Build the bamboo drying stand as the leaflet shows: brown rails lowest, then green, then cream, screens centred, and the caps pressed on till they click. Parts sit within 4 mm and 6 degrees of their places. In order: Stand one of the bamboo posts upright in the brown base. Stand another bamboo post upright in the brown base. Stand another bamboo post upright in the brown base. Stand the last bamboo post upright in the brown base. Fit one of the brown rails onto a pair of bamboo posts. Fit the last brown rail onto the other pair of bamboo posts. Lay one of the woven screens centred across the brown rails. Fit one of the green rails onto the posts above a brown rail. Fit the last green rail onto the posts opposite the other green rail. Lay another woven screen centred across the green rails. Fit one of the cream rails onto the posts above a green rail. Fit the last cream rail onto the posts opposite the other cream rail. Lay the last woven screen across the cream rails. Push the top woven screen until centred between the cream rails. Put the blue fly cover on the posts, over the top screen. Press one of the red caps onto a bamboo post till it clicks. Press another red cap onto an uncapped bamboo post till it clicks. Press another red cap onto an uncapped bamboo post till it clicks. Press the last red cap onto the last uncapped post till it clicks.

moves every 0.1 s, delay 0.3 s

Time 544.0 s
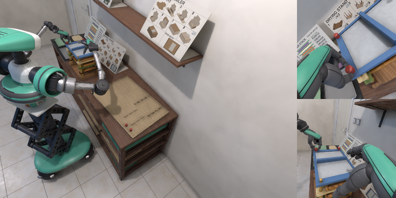C547 R390702576446577535501459591096t515488623i521606624m504606625r487607622l472604602e445710465 L325729637502600502420503440005t516467624i515438625m507455563r490457556l478458551e267717557

L500501499t501495499i501505499
Lt500501500i500499500
Lt500501500
Lt500501500i500498500
Lt500502500i500498500
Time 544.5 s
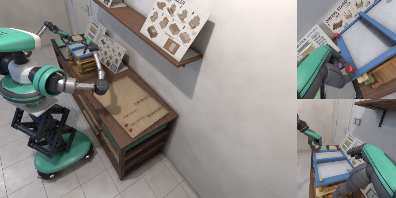C547 R390702576446577535501459591096t515488623i521606624m504606625r487607622l472604602e445710465 L325730637502600502420503440006t516468624i516438625m507455563r490457556l478458551e267717556

Lt500507500i500494500m500500502r500501501l500501501
Lt500509500i500493500m500501506r500501502l500500503
Lt500507500i500495500r500502506l500501504
Lm499500506r500501504l501503504
L500498500m499500506l501502505
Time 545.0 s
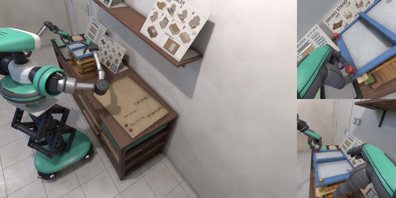C547 R390702576446577535501459591096t515488623i521606624m504606625r487607622l472604602e445710465 L325730637502600502420503440012t516471624i515434625m507455563r490457556l478458551e267717556

L500491500r500502503l500500503
L500482500m500500502r500502503l500499503
L500477500m500500502r500501503l501500502
L500478500m500500501l501500501
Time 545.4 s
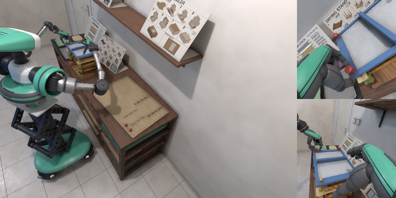C547 R390702576446577535501459591096t515488623i521606624m504606625r487607622l472604602e445710465 L325730637502600502420503440020t516478624i515429625m506456571r490459561l478461556e267717556

L500486500r500499501l501501501
Lr500499501
Lr500499501
Lr500499501
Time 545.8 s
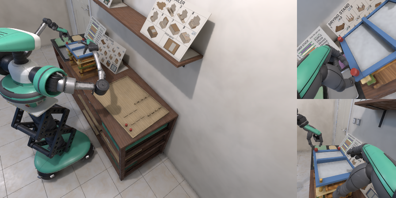C547 R390702575446577535501459591096t515488623i521606624m504606625r487607622l472604602e445710465 L326722637502600502420503440021t515478624i515429625m506457574r490461564l479460559e268713558

hold
L500499499r500500501 B498495495
B495487486
B492477475
B489468465
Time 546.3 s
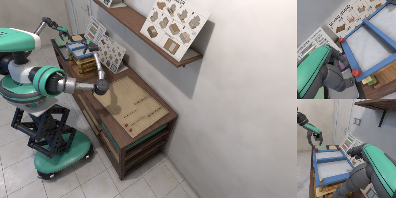C547 R390702576446577535501459591096t515488623i521606624m504606625r487607622l472604602e445710465 L325720637502600502420503440021t515478624i515429625m506457574r490460566l479461560e268712558

B485460456
B483455450
L500498498 B482452447
B481451446
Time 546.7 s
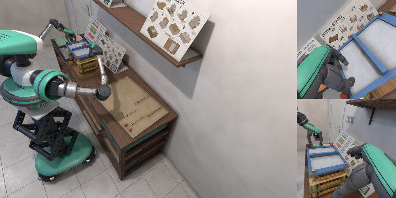C547 R407702563450577539509460591096t515488623i521606624m504606625r487607622l472604602e451710451 L347721629502600501415503447021t515478624i515429625m506457574r490460566l479461560e281712556

B481452446
B482455450
B485460456
B488467464
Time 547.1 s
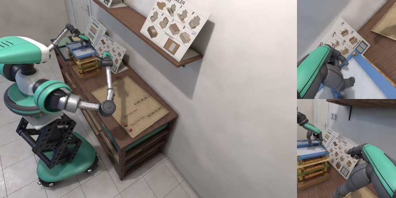C547 R437702533456577546522459589096t515488623i521606624m504606625r487607622l472604602e463710417 L387720608502600501408503460021t515478624i515429625m506457574r490460566l479461560e310712546

B491476472
B495485483
B498492492
B500490490
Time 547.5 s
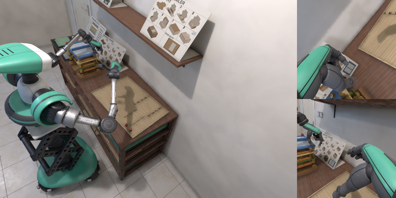C547 R455702509461576551532459585096t515488623i521606624m504606625r487607622l472604602e468710387 L414720588502600502405503470021t516478624i515429625m506457574r490460566l479461560e333712534

B501480479
B502468467
B501457456
B501448447
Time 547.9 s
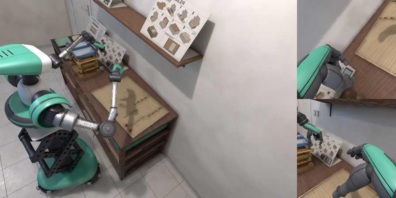C547 R460702501464577552536459584096t515488623i521606624m504606625r487607622l472604602e470710378 L424721582503600501403503475021t516478624i515429625m506457574r490460566l479461560e340712530

B501443442
B500442439
B500442439
B500445443
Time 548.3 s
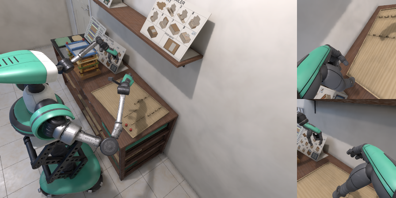C547 R485702471471577557547459579096t515488623i521606624m504606625r487607622l472604602e476710353 L459720557503600501401503488021t516478624i515429625m506457574r490460566l479461560e365712520

B501451450
B501460459
B501471470
B500484483
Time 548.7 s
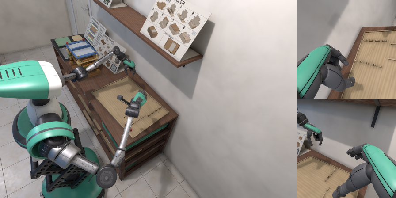C547 R505702437480577561558459571096t515488623i521606624m504606625r487607622l472604602e479710316 L492720525503600500400503503021t516478624i515429625m506457574r490460566l479461560e399712499

hold
hold
hold
hold
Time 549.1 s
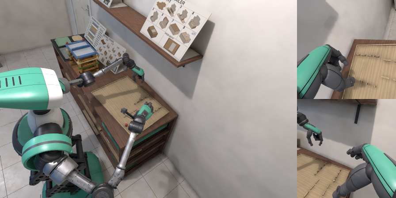C547 R516702413485576563564459565096t515488623i521606624m504606625r487607622l472604602e478710296 L511720502502600501401502512021t516478624i515429625m506457574r490460566l479461560e415712486

hold
hold
hold
hold
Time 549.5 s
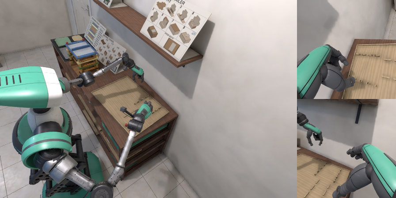C547 R515702414485577562564459565096t515488623i521606624m504606625r487607622l472604602e478710296 L510720503503600500401503512021t516478624i515429625m506457574r490460566l479461560e415712486

hold
hold
L497500490t500501500i500499500
L493500480
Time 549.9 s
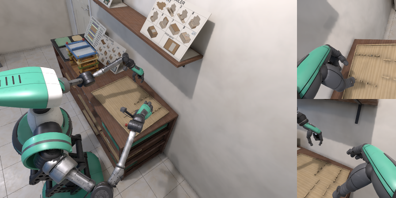C547 R515702414485577562564459565096t515488623i521606624m504606625r487607622l472604602e478710296 L510720503503600500401503512021t516478624i515429625m506457574r490460566l479461560e415712486

L488503468500500501500
L485507459500501501500
L483514453
L483520453499501501500
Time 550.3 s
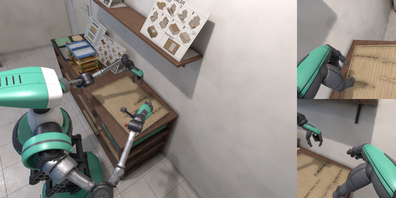C547 R515702414485577562564459565096t515488623i521606624m504606625r487607622l472604602e478710296 L509720498503600500401503512022t515479624i516428625m506457574r490460566l479461560e413714486

L484527456
L486532460499501502500
L488537465
L490541469
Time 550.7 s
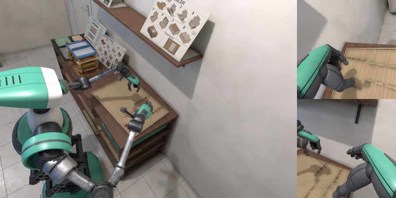C547 R515702414485577562564459565096t515488623i521606624m504606625r487607622l472604602e478710296 L502727480502600500401502513022t515479624i516428625m506457574r490460566l479461560e408724485

L490545473
L491546475
L491546477
L492546477500500501500
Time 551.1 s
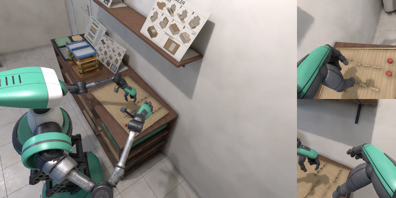C547 R515702414485577562564459565096t515488623i521606624m504606625r487607622l472604602e478710296 L498743466501600500401501513022t515479624i516427625m506457574r490460566l479461560e401733482

L492546478
L493544479
L494535483
L495524488
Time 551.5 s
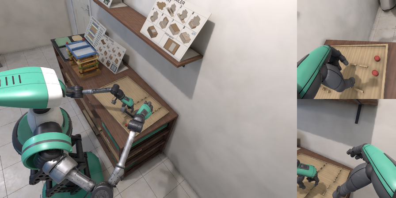C547 R515702414485577562564459565096t515488623i521606624m504606625r487607622l472604602e478710296 L495760457501600500401501513022t515479624i516427625m506457574r490460566l479461560e393741478

L497512494500501500500
L499504498
hold
hold
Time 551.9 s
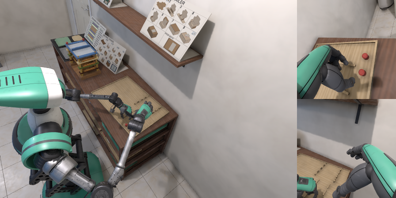C547 R515702414485577562564459565096t515488623i521606624m504606625r487607622l472604602e478710296 L493774450500600500401500513022t515479624i516427625m506457574r490460566l479461560e389746474

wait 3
L501499499
hold
L500500500
hold
L500501500
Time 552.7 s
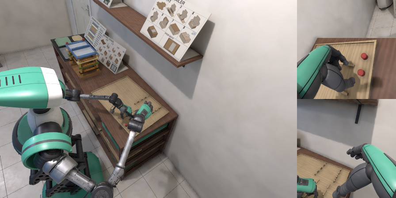C547 R515702414485577562564459565096t515488623i521606624m504606625r487607622l472604602e478710296 L493775449500600500401500514022t515479624i516427625m506457574r490460566l479461560e388746473

L501510497
L502521495
L502532495499500500500
L501537497
L500532499
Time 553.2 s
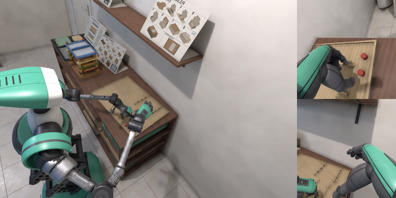C547 R515702414485577562564459565096t515488623i521606624m504606625r487607622l472604602e478710296 L493777449500600500401500514022t515479624i516427625m506457574r490460566l479461560e388747473

L500522499
L500511500
L500504500
hold
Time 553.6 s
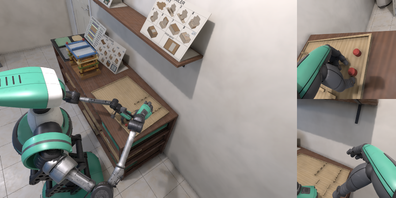C547 R515702414485577562564459565096t515488623i521606624m504606625r487607622l472604602e478710296 L494789448500600500401500514022t515479624i516427625m506457574r490460566l479461560e387749470

Lt500497500i500502500
Lt500495500i500504500
hold
Lt499496500i499504500
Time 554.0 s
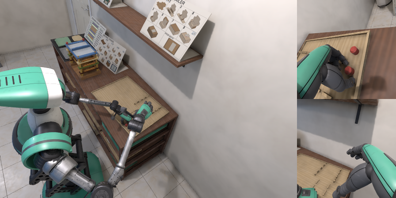C547 R515702414485577562564459565096t515488623i521606624m504606625r487607622l472604602e478710296 L494794447500600500401500514022t515479624i516427625m506457574r490460566l479461560e387750469

Lt499497500i499504500
Lt500497500i500505500
Lt500496500i500505500
Lt500496500i500505500
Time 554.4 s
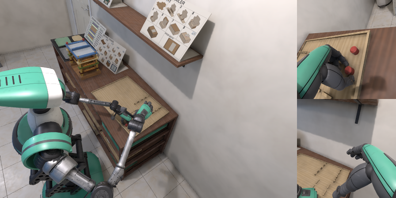C547 R515702414485577562564459565096t515488623i521606624m504606625r487607622l472604602e478710296 L494794448500600500401500514015t515473624i515432625m506457574r490460566l479461560e387750469

Lt500496500i500505500
Lt500498499i500504499
Lt501489497i502512496m500500498r500500498l500500498
Lt502481493i504520492m500500497r500500497
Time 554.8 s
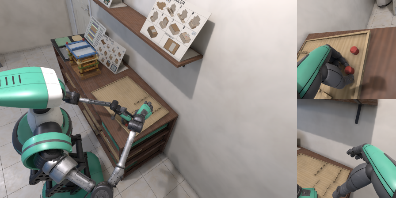C547 R515702414485577562564459565096t515488623i521606624m504606625r487607622l472604602e478710296 L494793448500600500401500514009t515470624i515436626m506457574r490460566l479461560e387750469

Lt502478492i504521492m500500497l501500497
Lt502481494i503517494m500500497r500500497
Lt501489497i500511497m500500497r500500497l501499497
Lt502492498i500509497m500500497
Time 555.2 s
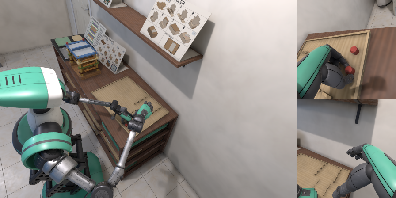C547 R515702414485577562564459565096t515488623i521606624m504606625r487607622l472604602e478710296 L494794448500600500401500514006t515469624i516439625m506456572r490460564l479461558e387750469

Lm500500497r500500497l500500498
L500498500m500500497l500500498
L500491500m500500497r500499497l500500498
L500481500
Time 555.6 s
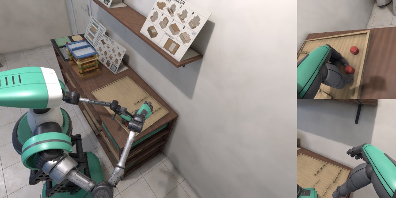C547 R515702414485577562564459565096t515488623i521606624m504606625r487607622l472604602e478710296 L494794448500600500401500514006t515468624i515438625m506456569r490460561l479460555e387750469

L500467501m500500497r500499498l500499498
L501457503
L505452509500499500500t501490497i501510497m500499498r500499499
L509451516500498500500t502487496i502512496l500499499
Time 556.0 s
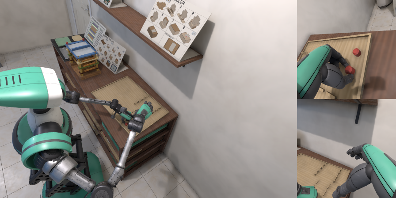C547 R515702414485577562564459565096t515488623i521606624m504606625r487607622l472604602e478710296 L494788448500600500401500514007t515469624i516438625m506456565r490459558l479460553e387749470

L511452521500497501500t501490497i501510497r499499499
L512452523500497501500t501491498i501509498r499499499l500499499
L512453524500497500500r499499499
L513453524500497500500r500499499
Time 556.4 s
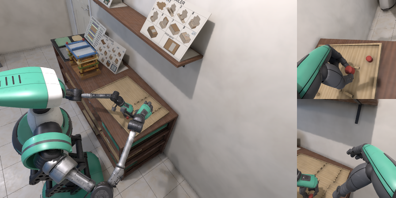C547 R515702414485577562564459565096t515488623i521606624m504606625r487607622l472604602e478710296 L496769452501600500401501512007t515468624i515439625m506455563r490459557l478459551e391745474

L513453524500497500500
L514454525500496500500
L515456528500496500500
L517459531500496500500
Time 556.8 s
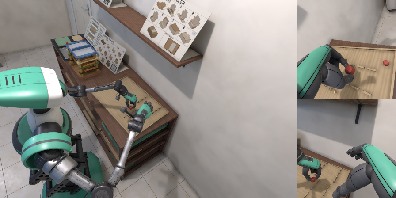C547 R515702414485577562564459565096t515488623i521606624m504606625r487607622l472604602e478710296 L501749462500600499400500507007t515469624i515438626m506455563r490457556l478458551e400738478

L519464535500495500500
L521468539500494500500t501489497i502512496
L522474542500494499500t501487496i502514495
L523480545501493499500t501484495i503516494
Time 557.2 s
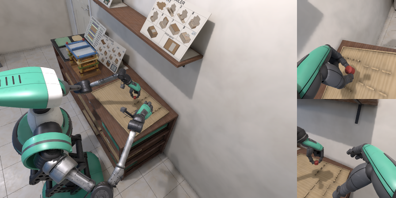C547 R515702414485577562564459565096t515488623i521606624m504606625r487607622l472604602e478710296 L507732474500600499400500502007t515469624i515438626m506455563r490457556l478458551e409728480

L525487546501493499500t502482494i503518493
L524491545500493499500t502480493i503519493
L520496537500494499500t502479492i503520492
L514499526501496499500
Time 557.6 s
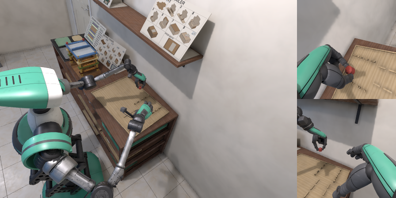C547 R515702414485577562564459565096t515488623i521606624m504606625r487607622l472604602e478710296 L516722492500600499400500493006t515468624i516439625m506455563r490457556l478458551e418716481

L507500513i504520492
hold
Lt502483495i503517494
Lt502490497i501511496r500499500
